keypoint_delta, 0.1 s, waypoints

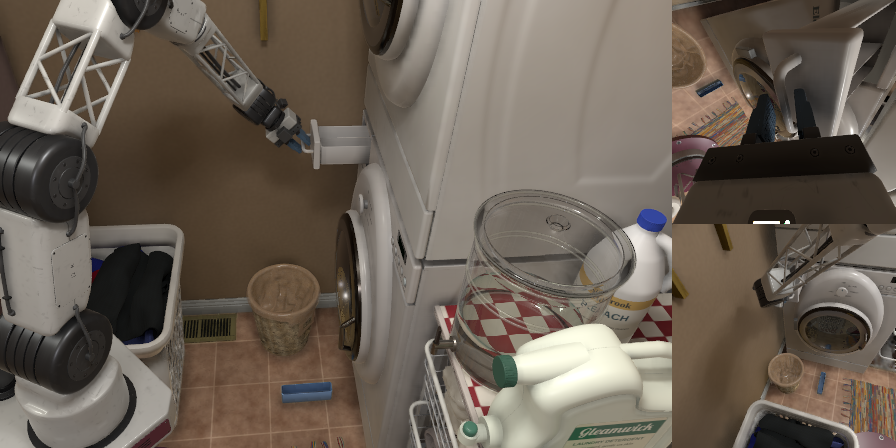R -55 868 1403, 70 71 9, 70 -71 8, 26. Camera 1767, 3 64 77, 100 -5 0

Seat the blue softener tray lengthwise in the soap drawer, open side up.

R488487499500500499500500500
